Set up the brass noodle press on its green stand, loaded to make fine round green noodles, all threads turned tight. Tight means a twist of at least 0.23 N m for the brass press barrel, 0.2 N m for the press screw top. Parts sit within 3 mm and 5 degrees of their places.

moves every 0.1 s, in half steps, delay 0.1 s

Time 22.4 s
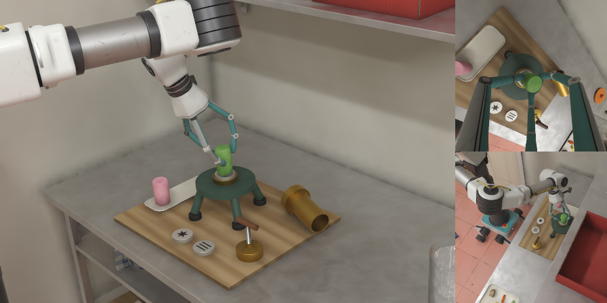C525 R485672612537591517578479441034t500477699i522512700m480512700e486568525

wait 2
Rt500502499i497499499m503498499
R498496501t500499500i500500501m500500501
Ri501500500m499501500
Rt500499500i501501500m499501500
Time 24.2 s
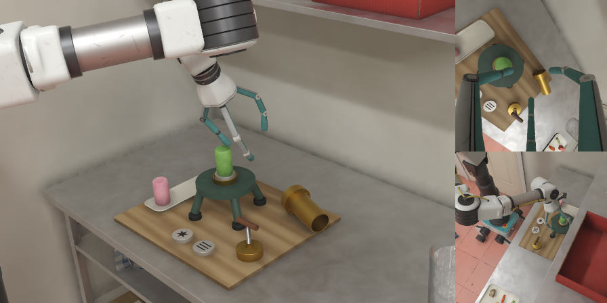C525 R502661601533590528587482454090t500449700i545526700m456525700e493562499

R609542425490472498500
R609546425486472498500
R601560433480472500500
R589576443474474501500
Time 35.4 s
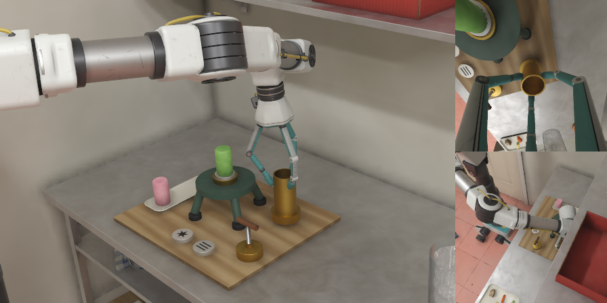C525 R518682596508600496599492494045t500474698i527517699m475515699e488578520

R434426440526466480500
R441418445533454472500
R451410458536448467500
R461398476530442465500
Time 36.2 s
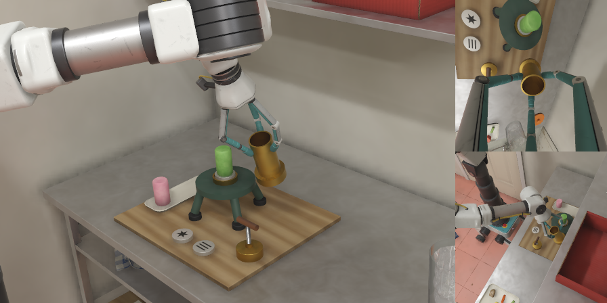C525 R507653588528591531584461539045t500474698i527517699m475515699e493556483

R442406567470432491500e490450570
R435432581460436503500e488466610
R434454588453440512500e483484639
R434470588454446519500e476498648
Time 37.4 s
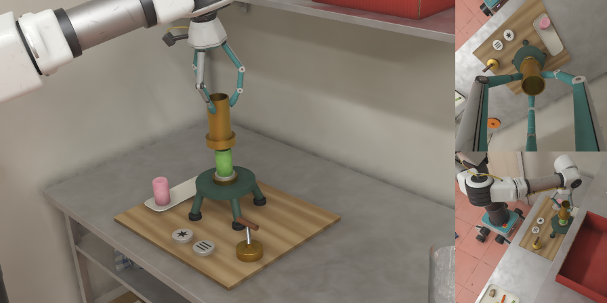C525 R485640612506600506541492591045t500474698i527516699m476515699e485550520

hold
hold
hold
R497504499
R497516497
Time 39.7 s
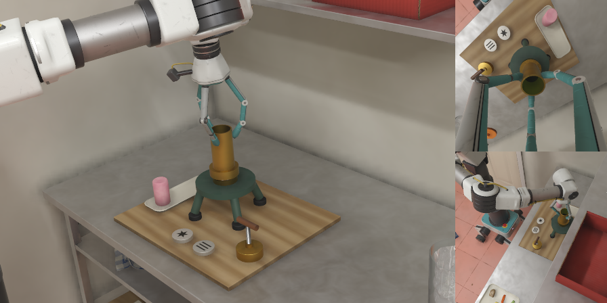C525 R485660612506600507541491591045t500474698i527516699m475515699e486560522

R497508499
R497506499
R496502500
hold
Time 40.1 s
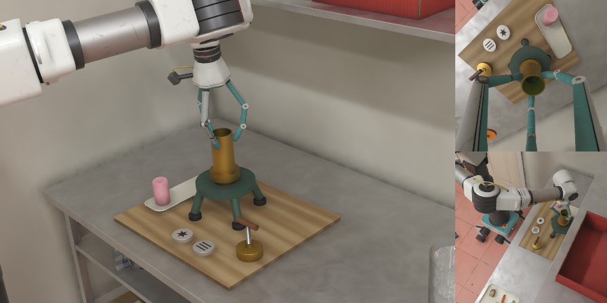C525 R485662612506600507541491591045t500474698i527516699m475515699e487561522

hold
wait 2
R496496500503544503500t501520495i470481489m530483489e499496503
R496496500507588506500t501517496i473483490m527485490
R496496500510624507500t501516496i475485491m524486491
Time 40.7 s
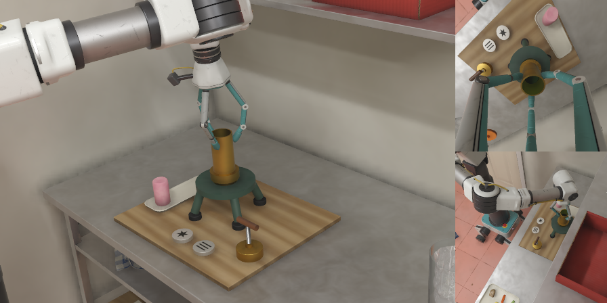C525 R485662612506600507544491589045t500474698i527516699m476515699e486561522

R496496500510638509500t501514497i476487493m521487493
R496496502510642509500t501514497i477488493m519487493e497490503
R496496502511644510500t501514497m518487494
R496496502511646510500t501513497i477489493m517488494
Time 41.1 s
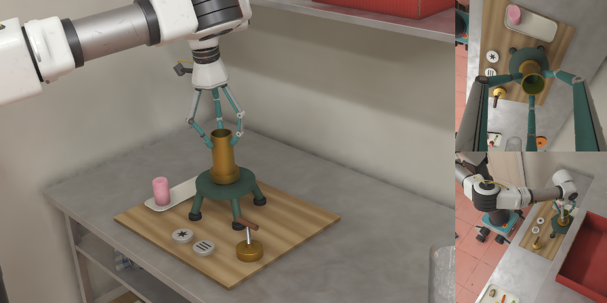C525 R485662612507600507592491539046t500473699i529515699m477515698e486560523

R498496501511646510500t501514497i477490493m516489495
R498498501511646510500t501514497i478491493e497488503
R498498501510646509500
R498496501512646508500t501514496i477491493m515490496
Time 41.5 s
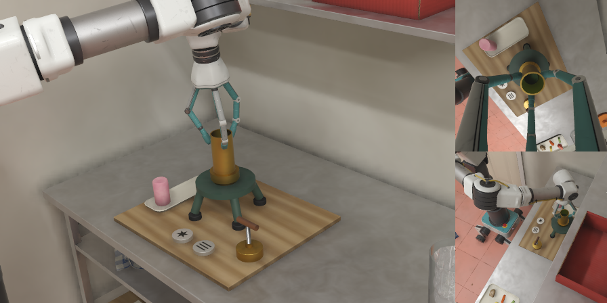C525 R485662612506600506592497461046t500471700i529515699m477514698e485558524

R498496501512646508500t501514496i478491493m514491496
R500496500512644508500t501514496i479491494
R500498500511644510500t501516496i479490494m516491496
R499496498511644510500t501517496i478489494m518491496e497488503
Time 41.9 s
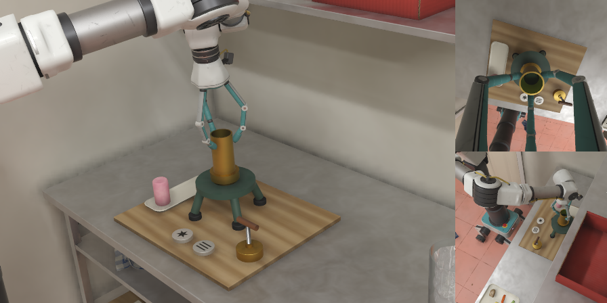C525 R485662612507600507537504407046t500471700i527515699m475513698e485556525

R499496498510646509500t501518495i478489493m518491495
R499496498510646509500t501517495
R499498498510646509500t501517496i479489494
R500498496512646508500t501517496i480489494e503504497
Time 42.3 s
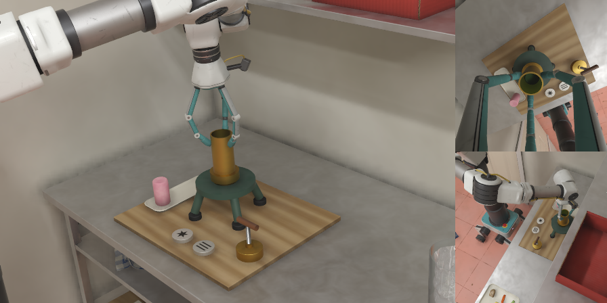C525 R485662613506600506460508409046t500471700i526515698m475513698e484553526

R498498496510646509500
R498498496510646509500
R498498496511646510500
R498498496510644509500t501516496i482487495m519492495e502506499
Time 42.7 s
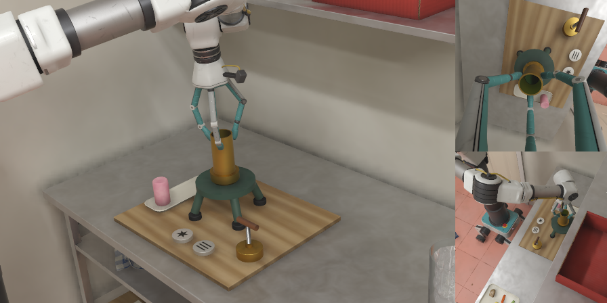C525 R485662612507600507406509466046t500471700i525516698m474513699e484553526

R498498495510644509500
R498498495510644509500t501515496i484487495
R496498495510646509500t501514496
R496498495510646509500i484487496m518491495
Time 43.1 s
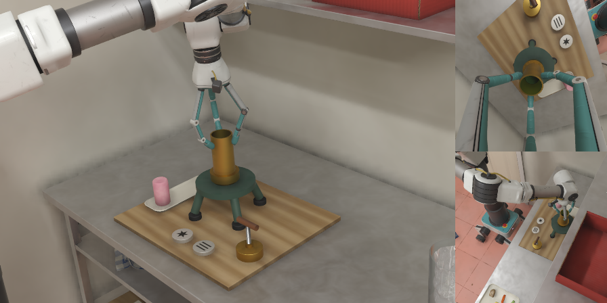C525 R486662612507600506410503543046t500472699i525516698m473514699e484553526

R496498495510638509500m519490494
R495498498509602505500t501514497i483486495m520489494
R495498498
R495498498503524501500
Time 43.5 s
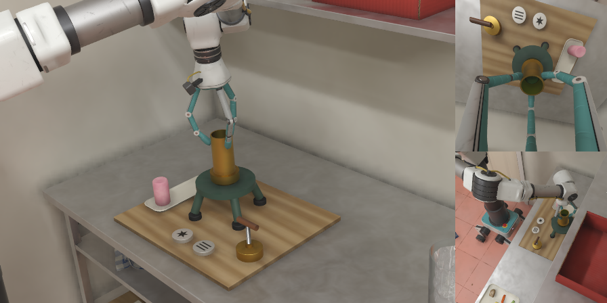C525 R486662612507600507463496593046t500473699i526517698m474515699e483551526

hold
Rt501513497m518489494
hold
R495502498t500506499i491493498m509494498
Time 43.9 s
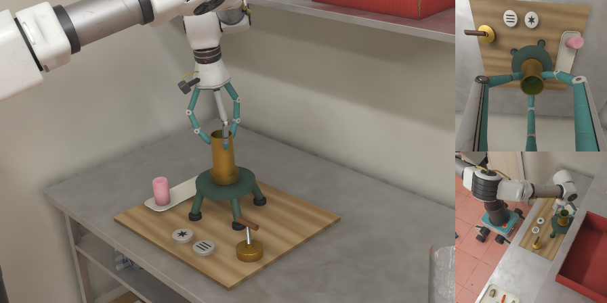C525 R486662612507600507473495596046t500473699i527516698m474515699e483550526

R496502500499496498500t500501500i500500501m501500500
R494500501499488498500t500499500i501500500m499500500
R494500501499476498500t500498500i501500500m499501500
R494500501498450496500t500498500i502500500m499501500
R496498500495414494500t500498500i502501500m499501500
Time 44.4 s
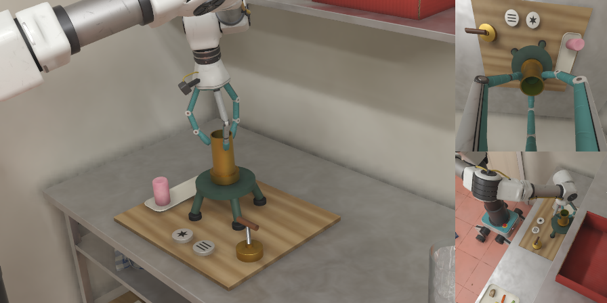C525 R485662612507600507468496595050t500471699i528517699m472516700e483551527

R497498499491384491500t500494500i503502500m497502499
R496498502491366489500i502501500m497502499
R498498501491358489500i501500500m498501499e506520495
R496496502491356489500
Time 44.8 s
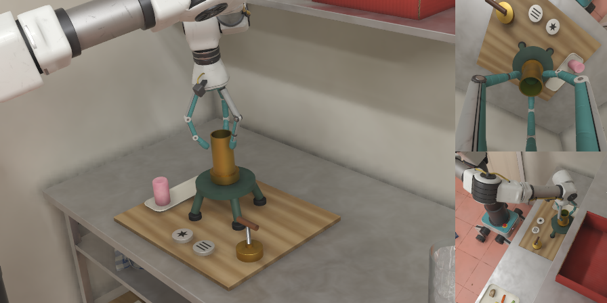C525 R485662612507600507424501565058t500465699i531519699m469518699e484553525

R497498499489356490500m500499500
R497498499489356490500
R498498501489356490500
R498498501491356489500e504514498
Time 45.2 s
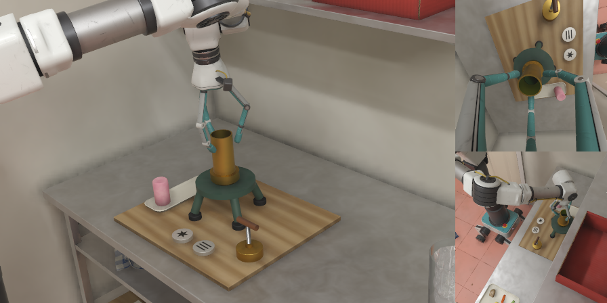C525 R485662612507600507401507491059t500464699i531518699m468518699e485555525

R496498500491356489500
R496498500491354489500
R496498500489354490500
R496496502489356490500
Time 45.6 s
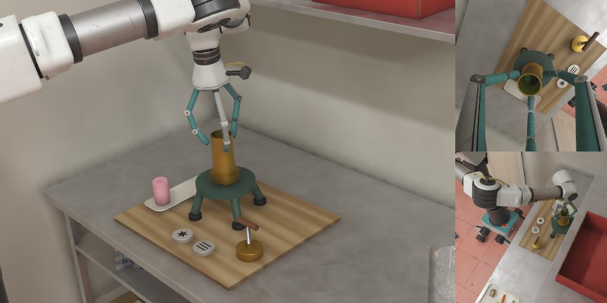C525 R485662612507599507437510423059t500464699i531518699m468518699e485557524

R498498501489356490500
R498496501491356489500
R497498499491356491500e505512491
R497498499491356491500
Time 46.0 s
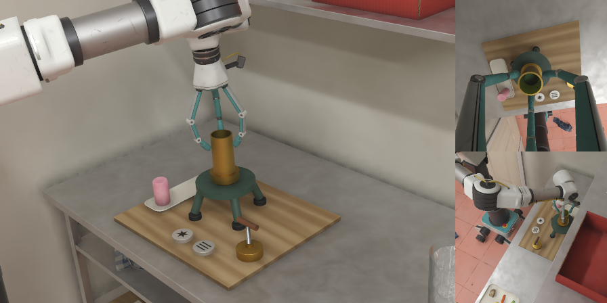C525 R485662612507600507511506401059t500464699i531518699m468518699e486560523

R497498499489356490500
R496498500489354490500
R496498500489354490500
R496498502491354489500e502510499
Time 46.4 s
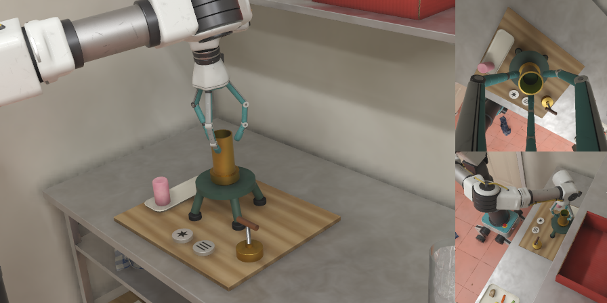C525 R485662612507600507579499438059t500464699i531518699m468518699e486561523

R497498499491356489500
R497498499491356489500
R496498500489356490500
R496498502489356490500
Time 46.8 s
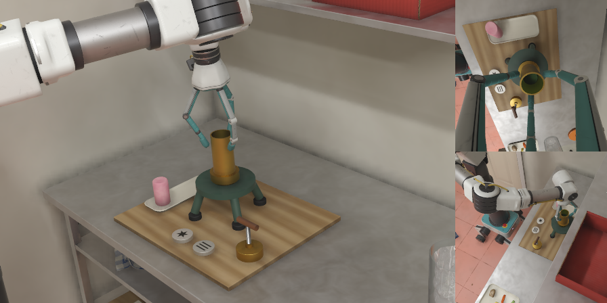C525 R485662612507599507599492513059t500464699i531518699m468518699e487562522

R498496501489356490500
R498498501489356490500e501508497
R497498499492378492500
R496498500496420495500
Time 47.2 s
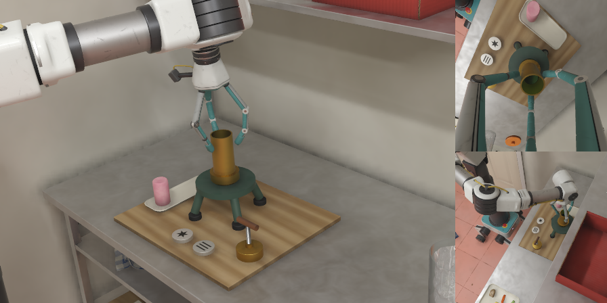C525 R485662612507599507560490580059t500464699i531518699m468518699e487564522

hold
hold
hold
hold
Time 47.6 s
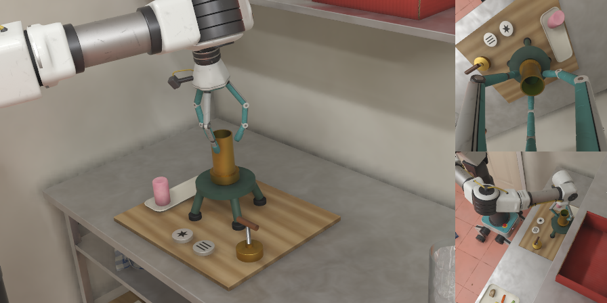C525 R485662612507599508529491595059t500464699i531518699m468518699e487564521

Rt500502500i498499500m502499500
Rt500504500i497498500m504498500
Rt500504500i497498500
Rt500504500i497498500m504498500
Rt500504500i497498500m504498500
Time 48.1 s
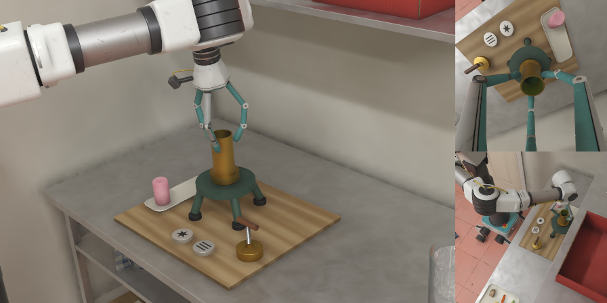C525 R485662612507599508529491595052t500468699i528517699m472516699e487564521

Ri497498500m499500500
Rt500503499i495497499m505497499
Rt500509498i487492497m514493497
Rt500515496i480488494m522488494
Ri479488494
R497496499500508500500
R498496501501546502500
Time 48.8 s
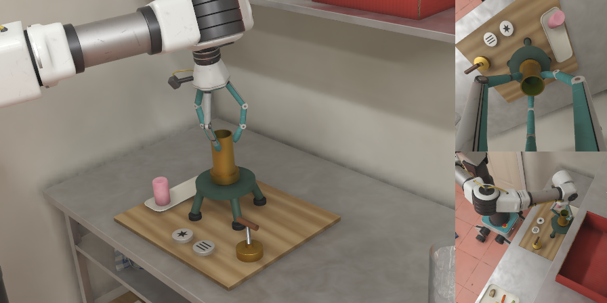C525 R485662612507599508529491595046t500473699i526515699m474515699e487564521

R498498501505588506500
R496498502508622508500i478490494e498496505
R497498499510640509500
R497498499510646509500
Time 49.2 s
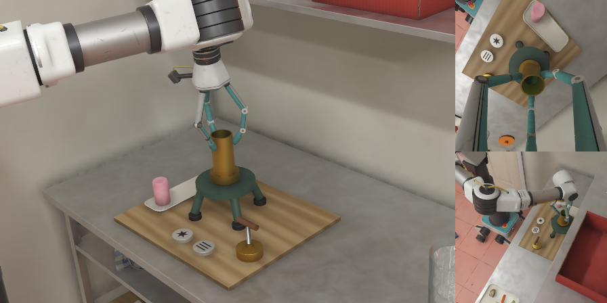C525 R485663612507600507568490572046t500472699i528514699m475515699e487564522

R498498501511648510500e499494503
R498498501511648510500i476492493m517488495
R500498500511648510500
R500496500511648510500
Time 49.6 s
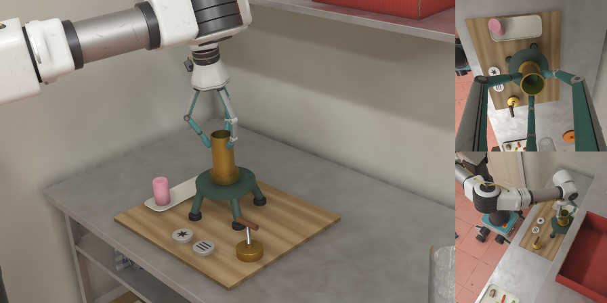C525 R485663612507600507600493500046t500472699i528514700m476515698e486563523

R499496498511648510500e500492496
R499496498511650510500
R499496498512650508500
R498496496512650508500t500515496i476494493
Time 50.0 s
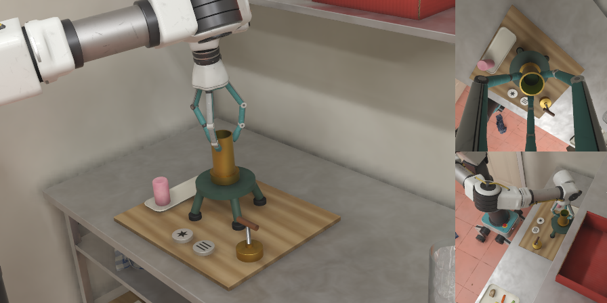C525 R485663612506600506569500428046t500471699i527513699m475513698e486561523

R498496496512648508500e499488498
R498496496511648510500
R498496496511648510500
R498496496511650510500t500516496i478494494m518492496
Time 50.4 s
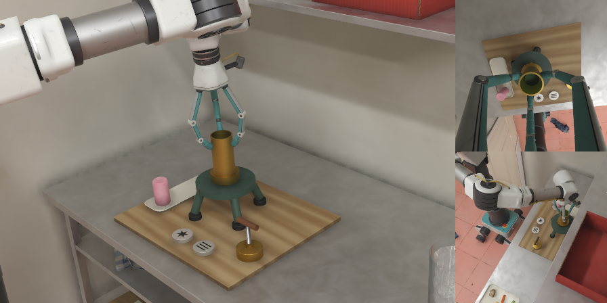C525 R485663612507600507495507400046t500471699i526514699m474512698e486560524

R498498495511650510500e497486503
R496498495510648509500i480493494m520493495
R496498495510648509500
R494498496510648509500m522493494
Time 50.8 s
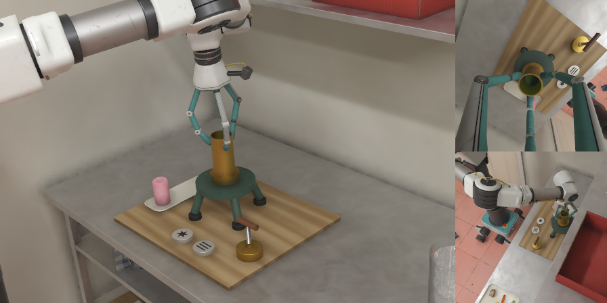C525 R485663612506600507424509436046t500471699i525514698m472513699e485558524

R494498496510648509500
R494498496511648510500
R495498498511648510500
R495498498511648510500i482491495m523491493e494484507
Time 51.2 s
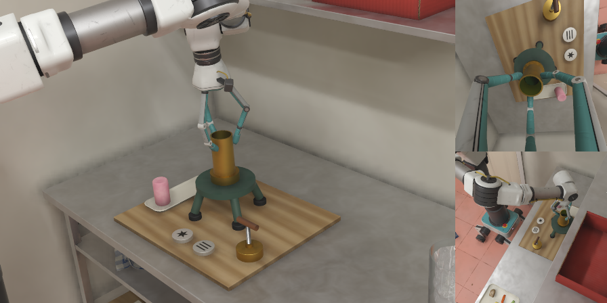C525 R486663612507600507401506512046t500472699i525515698m472514700e485556525

R495498498511648510500
R494498501511650510500
R494498501510642509500
R496498500509604505500
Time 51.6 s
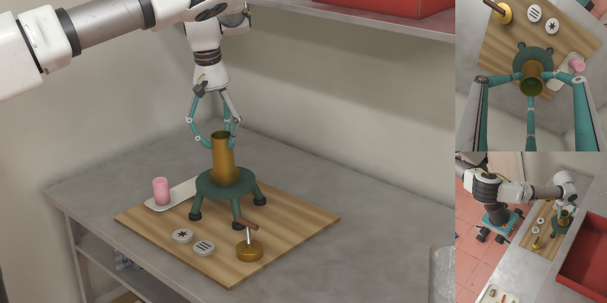C525 R485663612506600507440499580045t500473698i525515698m473515700e484553526

R496498500505560502500t500512497i480490495m523489493
hold
R496498502
hold
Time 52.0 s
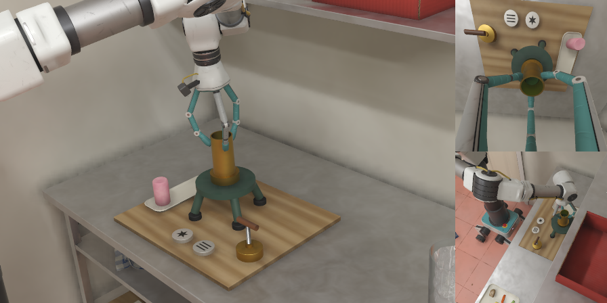C525 R485663612507600506472496596045t500474698i526516698m473515700e483551527

hold
R496498502502498499500t500506499i489495498m512495497
R496498502502494499500t500501500i500500501m500501500
R496498502499482498500t500499500i501501500m499501500
R496498502498466496500t500499500i501501500m499501500
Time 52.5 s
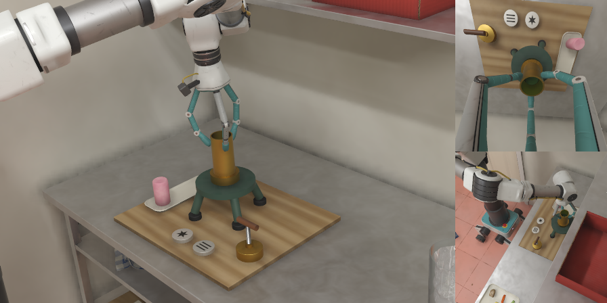C525 R485663612507600507471496595048t500472698i527516699m472516700e483551527

R496498502496434495500t500498500i502501500m499501500
R497498499495402494500t500498500i502501500m498501500
R497498499492378492500t500498500m498502500
R497498499491368491500m498501500
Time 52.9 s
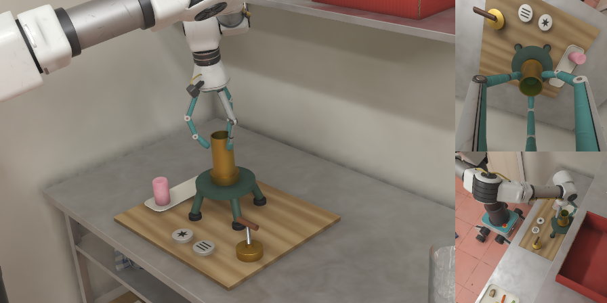C525 R485663612507600507438498578053t500469698i529517699m470517700e483552526

R496498502491364489500t500497500
R497498499491362489500t500497501i501500501e505514496
R497496499491362489500t500497501
R497496499491362489500i501500501
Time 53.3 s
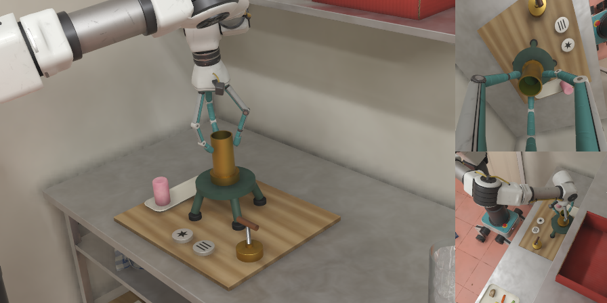C525 R485663612507600507401506515057t500466699i530518699m469518700e484555525

R498498501491362489500t500499500i501500500
R496498502491368491500
R498498501492404492500
R496498500496444495500
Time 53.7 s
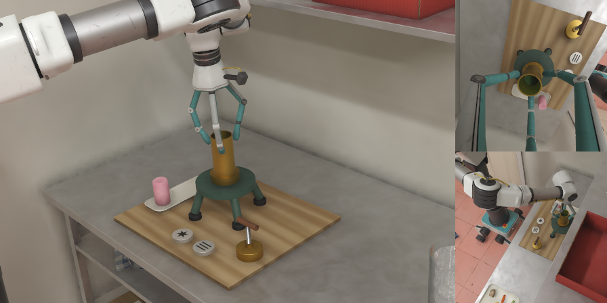C525 R485663612507600507417510445059t500464699i531518700m469518700e485557524

hold
R496498500
hold
hold
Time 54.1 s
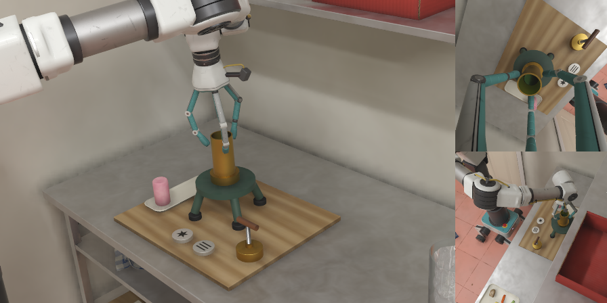C525 R485663612507599507428510432059t500464699i531518700m469518700e485558524

hold
Rt500505500i496498500m505497500
hold
Rt500505500i496497500m505497500
Rt500501500i499499500m502499499
Rt500507498i492495498m510495497
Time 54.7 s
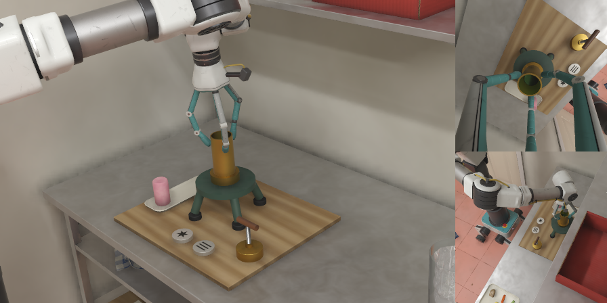C525 R485663612507599507428510432050t500468700i527515700m473516700e485558524

Rt500513497i484491496m517490495
Rt500517495i480489493m522487493
Ri482490494
R497496499501520502500t500516496
R496496500504556505500
R496496500507592506500m521486493e496490506
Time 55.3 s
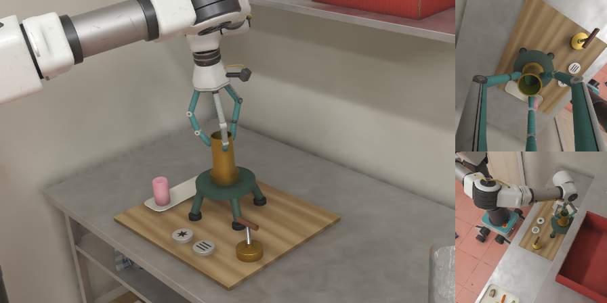C525 R485663612507600507424510435046t500470699i524513699m474516699e485558524

R496496500508612508500
R497496499508620508500
R497496499509622509500
R497496499508616508500
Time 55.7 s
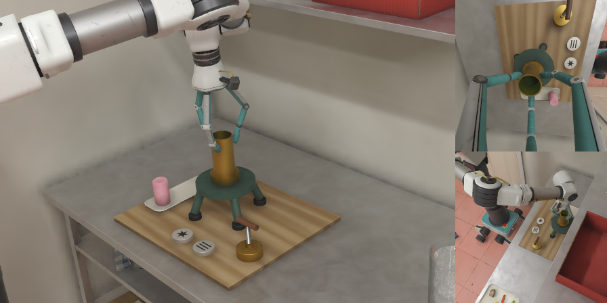C525 R485663612507600507401508489046t500470699i524514699m474516699e485556525

R497496499508602508500m520485493
R497496499507590506500
R497496499507582506500i481493495m519481493
R499496498507580506500i480495495m517479493e497490503
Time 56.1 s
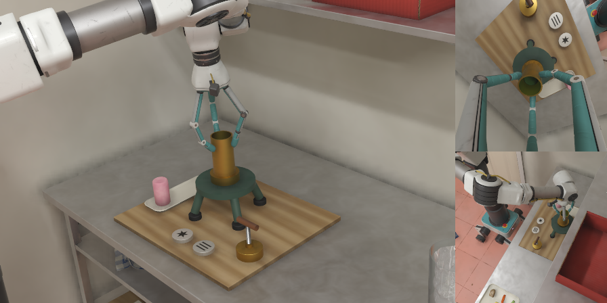C525 R485663612507600506410503543046t500471698i526511698m476519699e484555525

R499496498507578506500i479497495m515477493
R499496498506566504500i478499495m514476493
Ri478500495m514474493
Ri478501495m514473492
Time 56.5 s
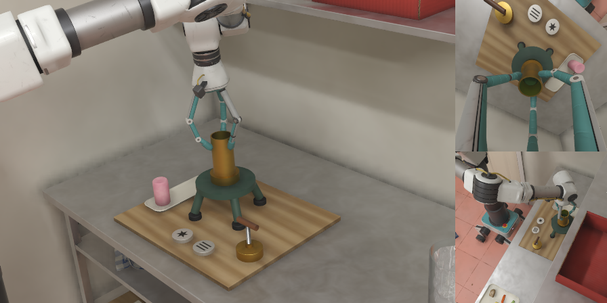C525 R485663612506600507433499574045t500471698i525509698m476521700e484553526

R502496499502510499500i479503496m513471492
Rt500513497i477503495m517476492
hold
Ri476504494
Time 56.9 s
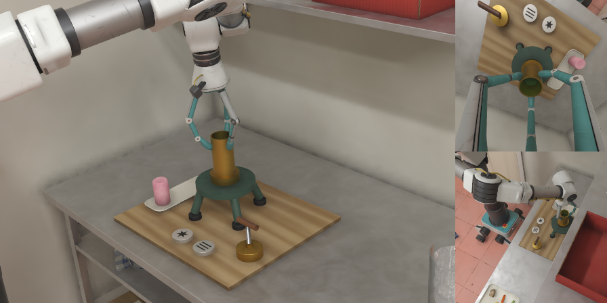C525 R485663612507600507437499578045t500472698i525510699m472516700e484553526

Rt500509498i485497497m515485495
R499496503t500503499i494501499m505494498
R499494503t500499500i500501500m499500500
Rt500499500i500501500m498500500
R498492501t500498500i500501500m498500500
R497476499t500498500i500502500m498501500
R498460490501496497500t500494500i504505500m496502500
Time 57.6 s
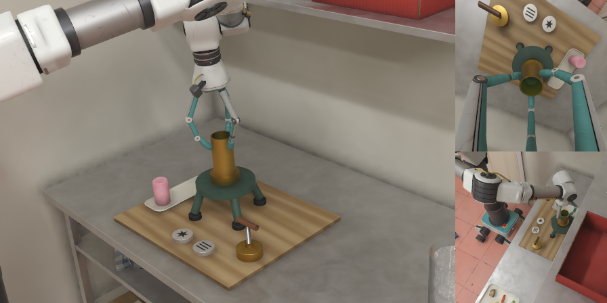C525 R485663612507600507438499578050t500470698i529511699m471518700e483552526

R505454463505478491500t500488501i510510500m491505500
R508460431508458483500t500486501i513512500m490505500
R513474407513436475500i508507501e535478377
R514486398513422466500t500495500i503503500e534486365
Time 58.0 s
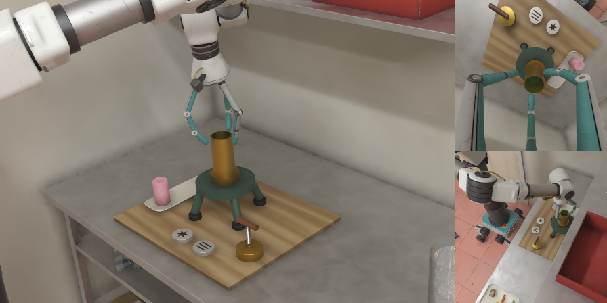C525 R487657608510599510431500572073t500458699i538521699m462522700e485547519

R513494396509410461500e532508356
R515498395503404457500e523510360
R516502392494400457500e519526356
R518504389485400456500e511526362
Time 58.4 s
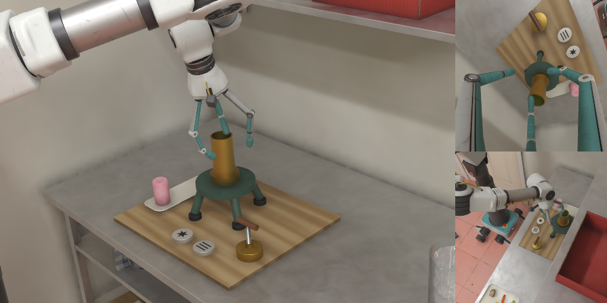C525 R490656592521595524407512534081t500453699i541523699m459523700e490546497

R519518391479398457500e505540373
R518536398473398459500e502556381
R516560412465398465500e501558419
R513576431458400470500e503558453
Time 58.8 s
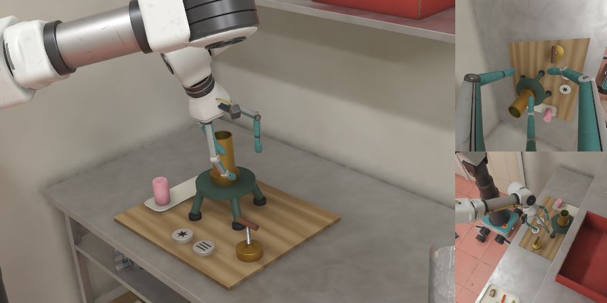C525 R494658575528591530409535479081t500453699i541523699m459523700e492551477

R509588452456408476500e506554489
R506594469461418480500e508546512
R502584484470442487500
R499566492482464493500
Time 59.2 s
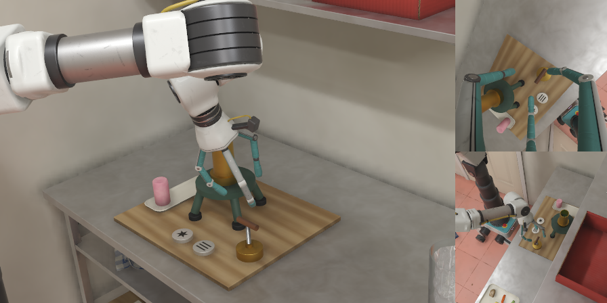C525 R497671565528593524439536430081t500453699i541523699m459523700e493560472

R497540497
R497520499497492499500
R497506499
hold
